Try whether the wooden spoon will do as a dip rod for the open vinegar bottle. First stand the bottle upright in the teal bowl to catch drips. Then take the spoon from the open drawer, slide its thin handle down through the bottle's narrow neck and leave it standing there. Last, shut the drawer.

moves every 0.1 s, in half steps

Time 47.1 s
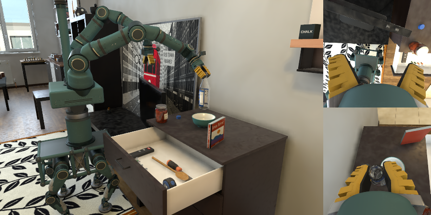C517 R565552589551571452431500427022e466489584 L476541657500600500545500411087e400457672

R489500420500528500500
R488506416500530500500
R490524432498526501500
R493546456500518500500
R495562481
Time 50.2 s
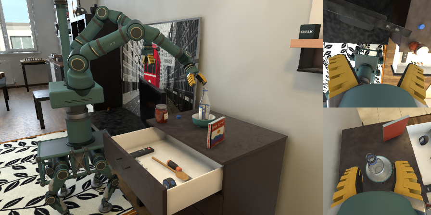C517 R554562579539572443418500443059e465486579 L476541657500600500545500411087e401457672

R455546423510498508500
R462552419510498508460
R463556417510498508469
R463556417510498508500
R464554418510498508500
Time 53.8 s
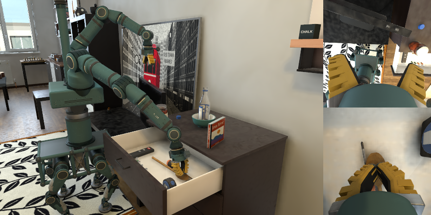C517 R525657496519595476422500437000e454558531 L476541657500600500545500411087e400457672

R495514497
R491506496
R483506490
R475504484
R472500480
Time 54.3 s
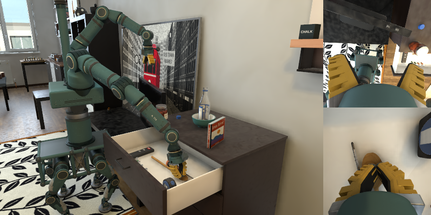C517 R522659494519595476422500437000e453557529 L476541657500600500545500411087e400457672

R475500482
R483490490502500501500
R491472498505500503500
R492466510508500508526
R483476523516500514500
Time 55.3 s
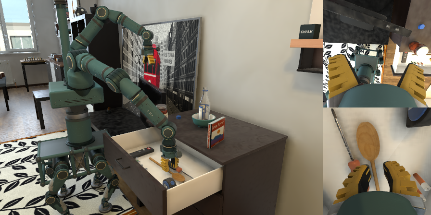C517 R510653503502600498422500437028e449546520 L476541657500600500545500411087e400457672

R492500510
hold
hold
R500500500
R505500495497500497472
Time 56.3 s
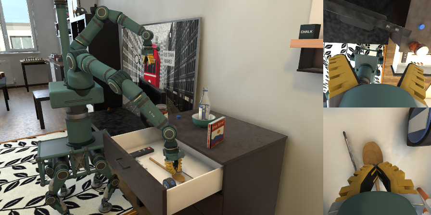C517 R517655495514598483422500437000e451549523 L476541657500600500545500411087e400457672

R524524475481500484500
R513522486487500491500
R499516490
R491508490
R484504488499500498500
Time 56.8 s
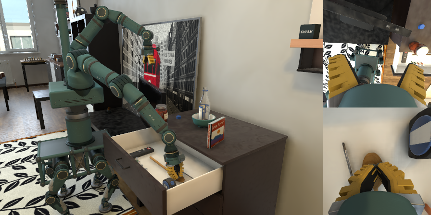C517 R518659491519595476422500437000e452555527 L476541657500600500545500411087e400457672

R477504485e486490479
R476502486
R480500489
R488490493503500503500
R495474503508500506500
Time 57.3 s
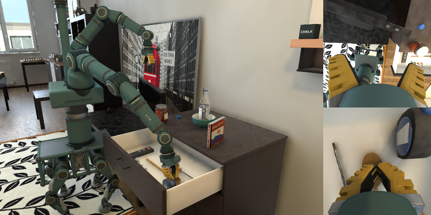C517 R513657489518596478422500437000e449551522 L476542657500600500545500411087e401457672

R493468514511500510526
R487478528516500514500
R480492541521500517500
R476500550524500519500
R477504547521500515500
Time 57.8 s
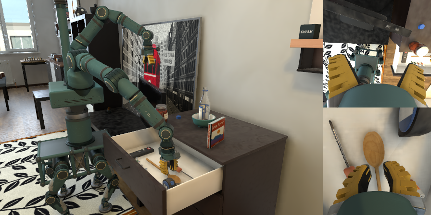C517 R509654499505600494422500437028e448546519 L476541657500600500545500411087e401457672

R481504538516500512500
R489504521508500508500
R496502509
hold
R500500500
hold
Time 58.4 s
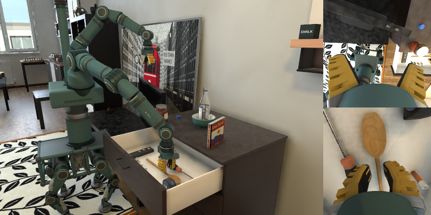C517 R507654503500600500422500437028e448547519 L476541657500600500545500411087e401457672

R498508499502502499500
R498520499502504499500
R496526499500506500500
R498524501
R499520498
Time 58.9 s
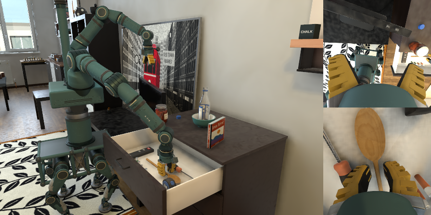C517 R506660502500600500420500440028e447552520 L476541657500600500545500411087e400457672

R500516500
R500512500
hold
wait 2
R500504500
R500506500500500500490
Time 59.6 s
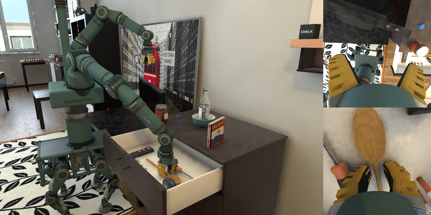C517 R506661502500600500420500440028e447554521 L476541657500600500545500411087e401457672

R500506500500500500490
R500506500500500500490
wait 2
R500506500500500500490
R500506500500500500490
R500506500500500500490
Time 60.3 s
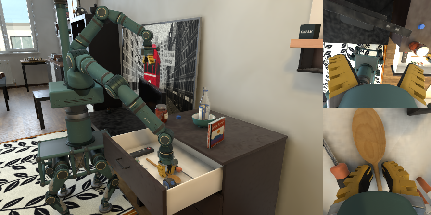C517 R506661502500600500420500440021e447555521 L476541657500600500545500411087e401457672

hold
hold
R498504501500500500494
hold
hold
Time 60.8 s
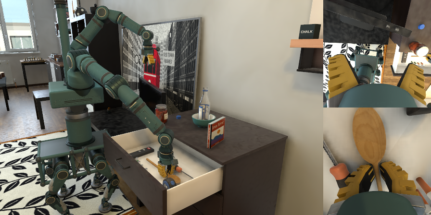C517 R506661502500600500420500440013e447555521 L476541657500600500545500411087e401457672

hold
R500500500
hold
R500500500500500500497
hold
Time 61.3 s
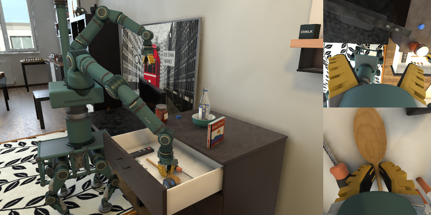C517 R506661502500600500420500440009e447555521 L476541657500600500545500411087e400457672

hold
R500478500
R500452500
R501422498
R501406502498500499500
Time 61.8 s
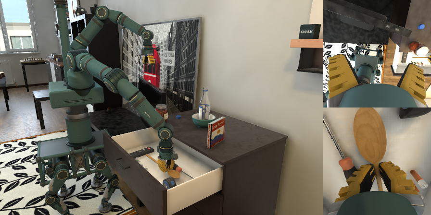C517 R506652502500600500420500440008e447544517 L476541657500600500545500411087e401457672

R503396503493500496500
R506390507490500492500
R509390510487500491500
R509392510485502490500
R512392513484502488500e496390524
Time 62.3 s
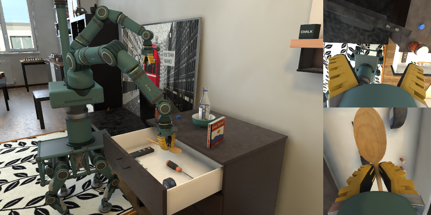C517 R508622504508599489420500440008e448511517 L476541657500600500545500411087e401457672

R515394517482500488500
R519396524480500487500
R525400531479502485500
R531402537477502483500
R535406545475502484500
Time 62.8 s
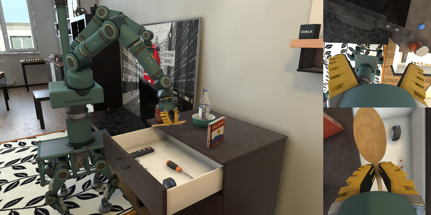C517 R513594511522593470419500441008e448484532 L476541657500600500545500411087e401457672

R538412550473502484500e502444564
R543416553473502482500
R545418554472502480500
R546418558472502480500
R547418560472502480500
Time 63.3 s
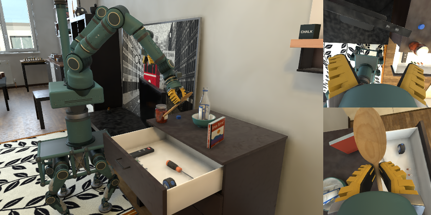C517 R525571526536577448418499442008e449472548 L476541657500600500545500411087e400457672

R544422559473502482500
R540426551475502484500
R537434546477502485500
R531448537480502489500
R521466525487502491500
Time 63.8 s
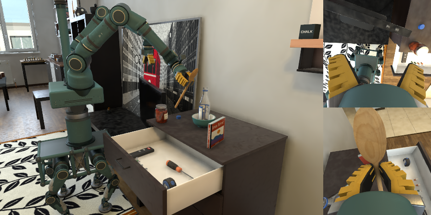C517 R535552539545558432417498444008e450469559 L476541657500600500545500411087e400457672

R509484510495500495500
R503496503498500499500
R500500500
hold
R501498502
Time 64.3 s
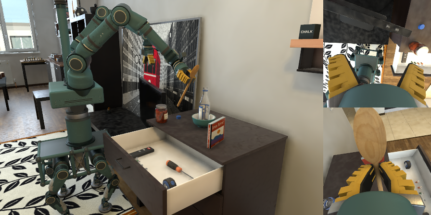C517 R537550541546555430417499444008e451469560 L476541657500600500545500411087e400457672

R513476517492500494500
R526452535482500488500e509502520
R538434550477502485500
R543424555475502482500
R544420559472502480500
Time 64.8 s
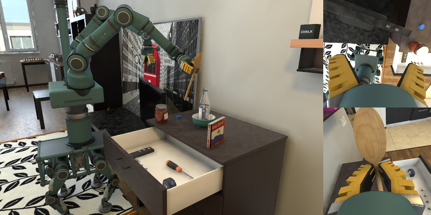C517 R544537550550539423416499445008e453470567 L476541657500600500545500411087e401457672

R544418559470502481500
R544420559470502481500
R546420558472500480500
R541430553475500484500
R536448549477502485500
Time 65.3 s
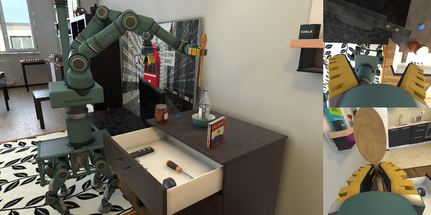C517 R556515566553509416415500447008e458475581 L476541657500600500545500411087e401457672

R532484541485502490500
R525520531
R516534521498498499500e520536511
R509536512
R505534505
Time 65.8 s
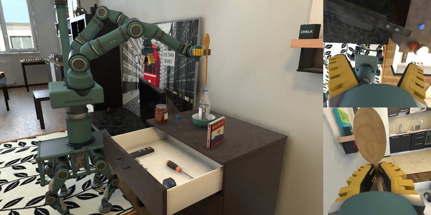C517 R562518574553500415415500447008e464485587 L476541657500600500545500411087e400457672

R502534499
R499546498
R499560498
R500580500
R501592502
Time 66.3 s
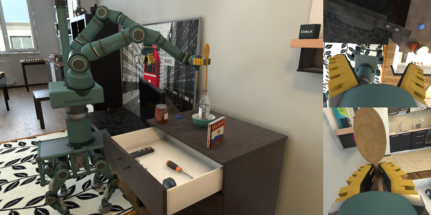C517 R562530574553500415415500447008e467492589 L476541657500600500545500411087e400457672

R501598502
R500596500e519562503
R499582498
R499566498
R498548501
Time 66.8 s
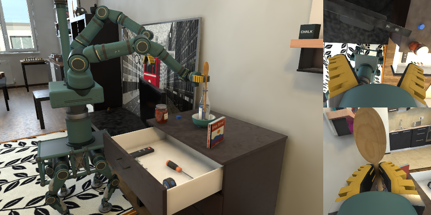C517 R562556574553500415415500447008e472507591 L476541657500600500545500411087e401457672

R499536502
R500518500
hold
hold
hold
R500500500500500500531
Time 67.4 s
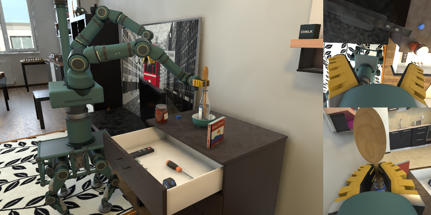C517 R562561574553500415415500447008e472511592 L476541657500600500545500411087e401457672

hold
hold
hold
hold
hold
hold
